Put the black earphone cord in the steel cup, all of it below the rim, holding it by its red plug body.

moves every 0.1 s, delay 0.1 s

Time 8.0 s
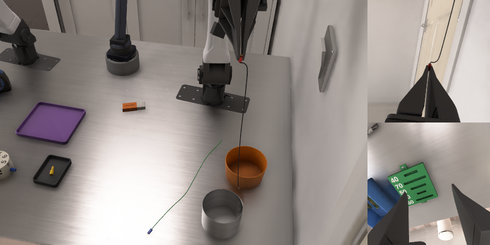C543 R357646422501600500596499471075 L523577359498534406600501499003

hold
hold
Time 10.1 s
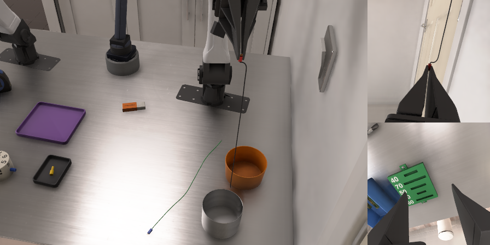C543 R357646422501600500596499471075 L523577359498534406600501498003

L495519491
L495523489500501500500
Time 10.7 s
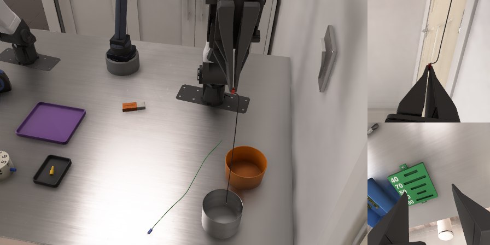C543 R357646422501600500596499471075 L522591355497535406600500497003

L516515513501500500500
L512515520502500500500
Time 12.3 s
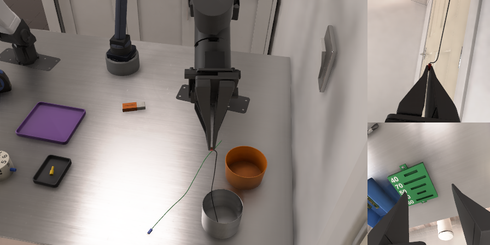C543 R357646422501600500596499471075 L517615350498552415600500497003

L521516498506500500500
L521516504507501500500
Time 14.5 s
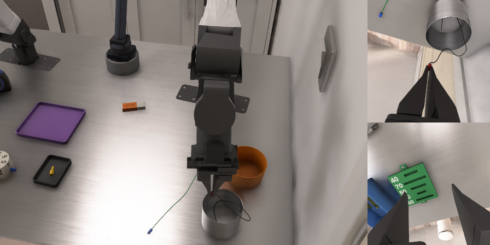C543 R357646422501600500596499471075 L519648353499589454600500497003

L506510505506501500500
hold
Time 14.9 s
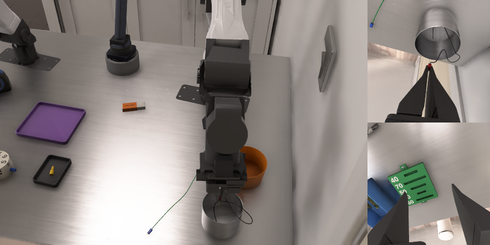C543 R357646422501600500596499471075 L521652354499592460600500497003

hold
hold
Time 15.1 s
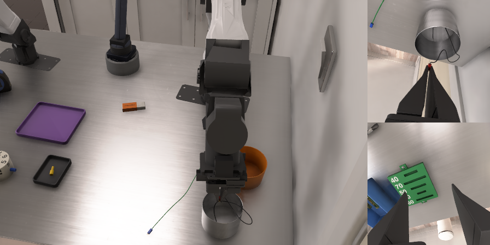C543 R357646422501600500596499471075 L521652354499592460600500497003

hold
L500498500499500500500
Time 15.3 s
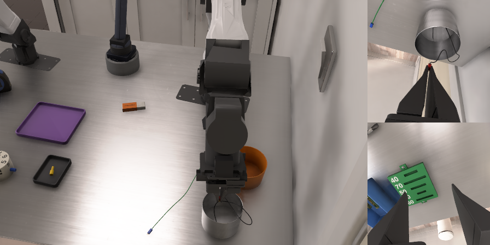C543 R357646422501600500596499471075 L521652354499592460600500497003

L499495500498500500500
L500488500495500500500
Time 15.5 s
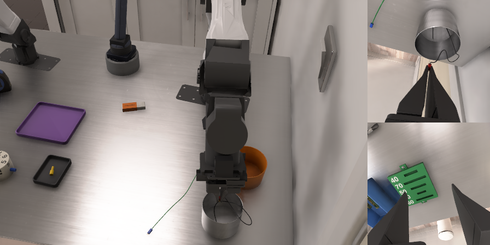C543 R357646422501600500596499471075 L521651354499592460600500497003

L501482500492500500500
L501476500489500500500
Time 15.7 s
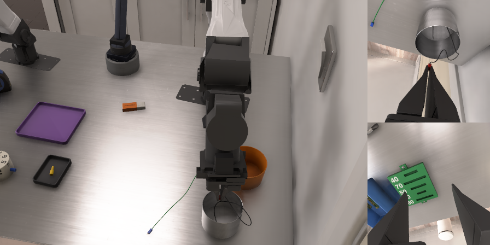C543 R357646422501600500596499471075 L521649354499590457600500497003

L500471499487500500500
L500466499484500500500
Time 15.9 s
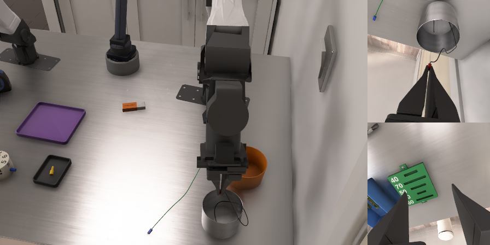C543 R357646422501600500596499471075 L522646354499588452600500497003

L500462499483499500500
L501459500482499500500
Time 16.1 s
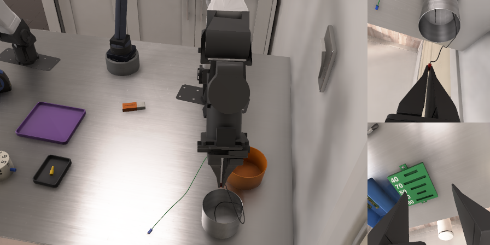C543 R357646422501600500596499471075 L521638354498581442600500497003

L501459500482499500500
L500460501482499501500
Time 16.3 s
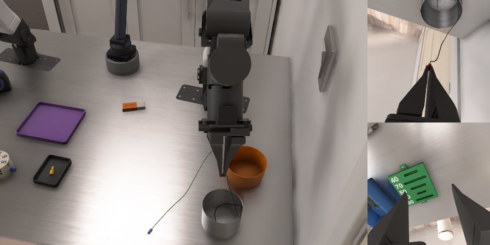C543 R357646422501600500596499471075 L521630354499574433600500498003

L500459501481499501500
L499460502482499500500
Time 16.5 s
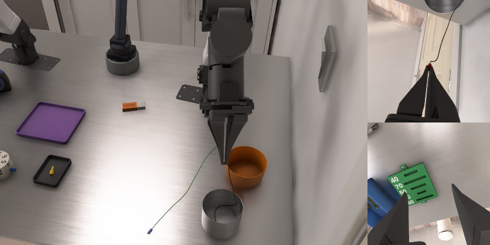C543 R357646422501600500596499471075 L521623354498566425600500498003

L499459501482499500500
L499462501483499500500
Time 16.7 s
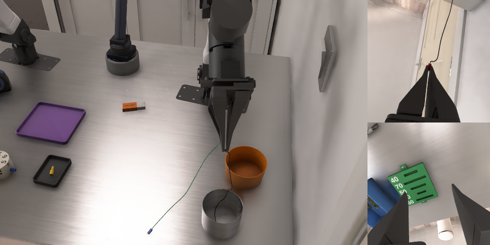C543 R357646422501600500596499471075 L521617355499559419600500498003

L500465501484499501500
L500471501487499501500
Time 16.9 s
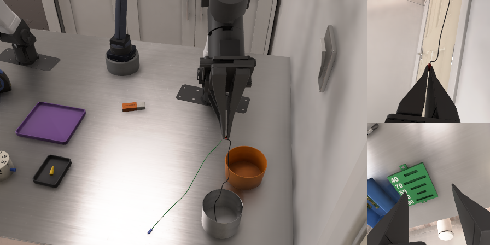C543 R357646422501600500596499471075 L521610355499550413600500498003

L500475500489499501500
L500482500492499500500
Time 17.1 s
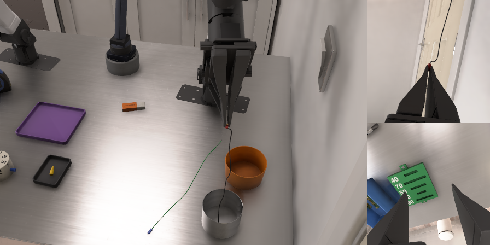C543 R357646422501600500596499471075 L521605355499542409600500499003

L500488500494499500500
hold
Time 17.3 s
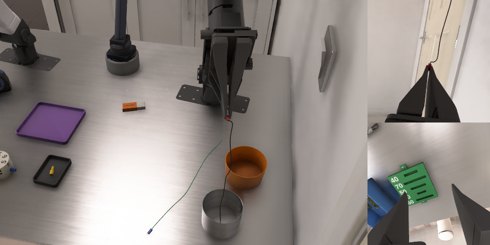C543 R357646422501600500596499471075 L521601355499536407600500499003

hold
hold
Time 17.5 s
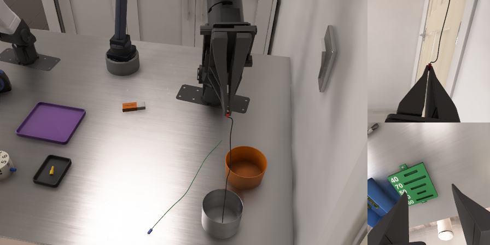C543 R357646422501600500596499471075 L521600355499535406600500499003

hold
L511503500500501500500
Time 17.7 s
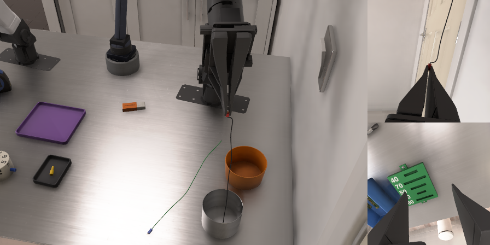C543 R357646422501600500596499471075 L521600355499535406600500499003

L520509503
L519512511501502500500
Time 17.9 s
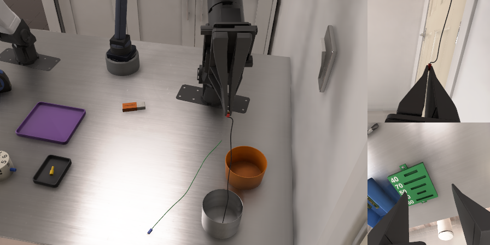C543 R357646422501600500596499471075 L522600355499535406600500499003

L512513518501501500500
L499513518502501500500
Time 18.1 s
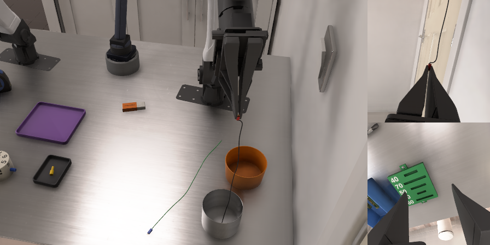C543 R357646422501600500596499471075 L527603358498536407600500498003

L486514514503501500500
L479515507504500500500
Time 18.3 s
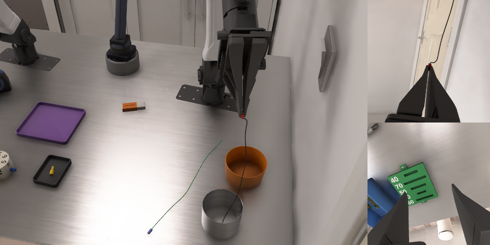C543 R357646422501600500596499471075 L527605360498537407600500498003

L476515502504500500500
L477515495505499500500
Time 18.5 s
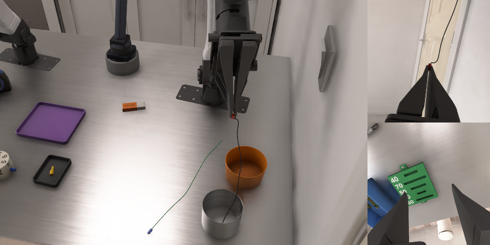C543 R357646422501600500596499471075 L522608362497539408600500497003

L480515489505500500500
L485514483505499500500
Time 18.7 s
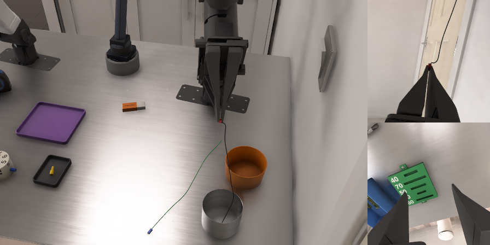C543 R357646422501600500596499471075 L517611361497542409600500497003

L490514479504499500500
L497513477504499500500
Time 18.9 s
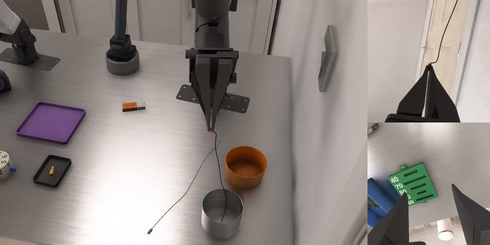C543 R357646422501600500596499471075 L515613359497545411600500497003

L503513477505500500500
L508512478505500500500
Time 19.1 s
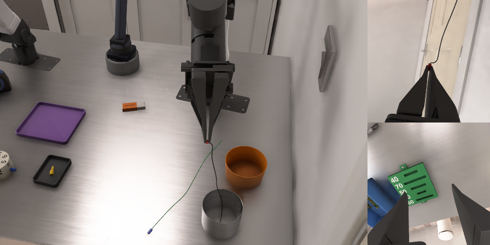C543 R357646422501600500596499471075 L514617354498548412600500497003

L513512481505500500500
L517513488506500500500
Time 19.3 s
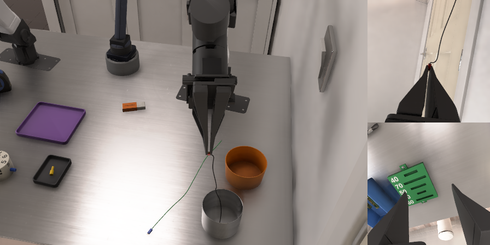C543 R357646422501600500596499471075 L516619349498551414600500498003

L520515493506500500500
L521516500507500500500
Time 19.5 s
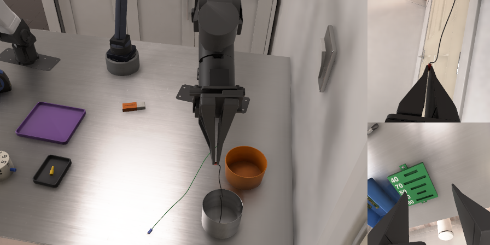C543 R357646422501600500596499471075 L519621347498554416600500498003

L520515504507501500500
L517514510507501500500
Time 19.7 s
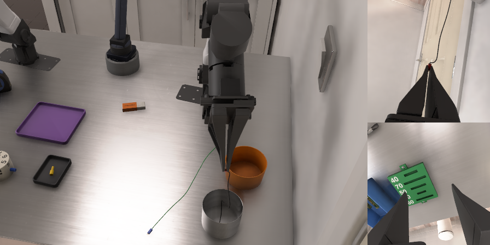C543 R357646422501600500596499471075 L523624347498557418600500498003

L514515514507501499500
L509516518507501499500
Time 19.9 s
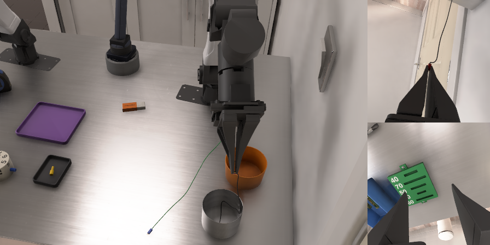C543 R357646422501600500596499471075 L526626348498560420600501498003

L504515521507501500500
L498514521508501500500
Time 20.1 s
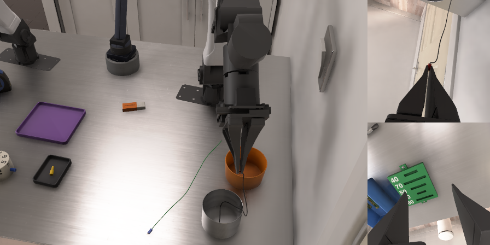C543 R357646422501600500596499471075 L528630352498564423600500498003

L493514519508500500500
L489514516508500500500
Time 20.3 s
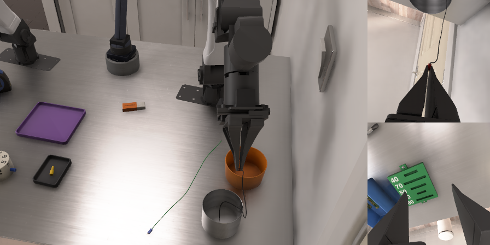C543 R357646422501600500596499471075 L528631355498567426600500497003

L484514513508500500500
L482514507508500500500
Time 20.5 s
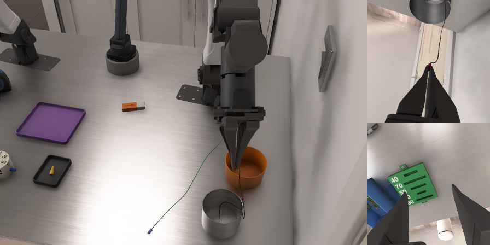C543 R357646422501600500596499471075 L526634358498570429600500497003

L481516502509500499500
L483516497509499499500
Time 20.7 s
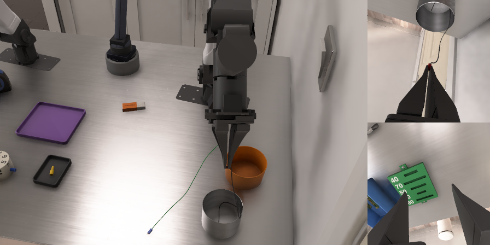C543 R357646422501600500596499471075 L522637360498575433600500497003

L485515492509499500500
L488515488509499500500
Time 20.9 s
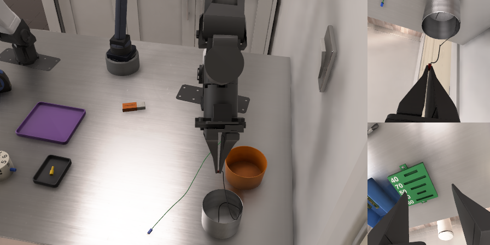C543 R357646422501600500596499471075 L519640359498578438600500497003

L491514485509500500500
L498514485509500499500
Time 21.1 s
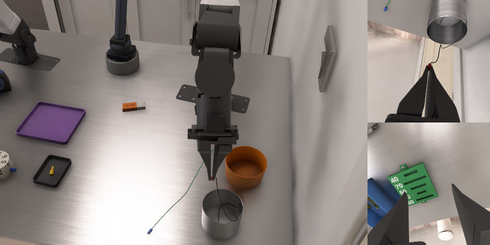C543 R357646422501600500596499471075 L517642357498581441600500497003

L505514486509499499500
L510515492509499500500
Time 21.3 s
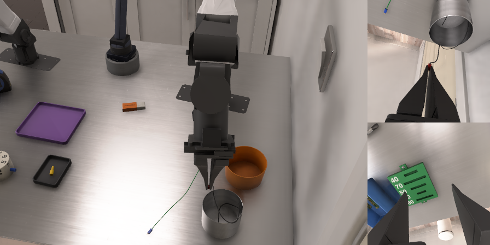C543 R357646422501600500596499471075 L516645353498585447600500497003

L514516498509500500500
L513516504510501500500
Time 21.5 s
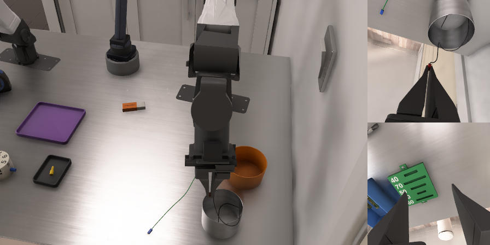C543 R357646422501600500596499471075 L518648352499588452600500498003

L510514507509501500500
L506509507506500500500
